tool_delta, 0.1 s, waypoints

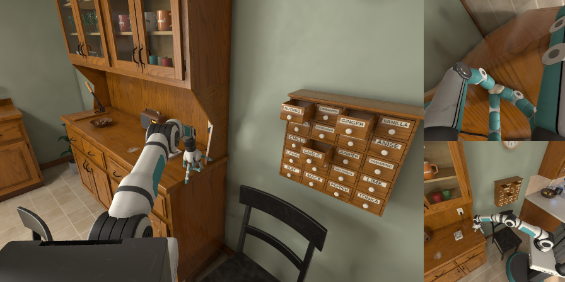R -96 708 1139, 11 98 15, -79 -1 62, 11, tips 0 -13 133, 112 -36 130, 8 11 132, -8 11 133, -110 -36 132. Camera 709, 0 42 91, 100 0 0

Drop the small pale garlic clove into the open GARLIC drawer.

R501499503500500500499t500498500i502500499m502502501r504494500l497499497
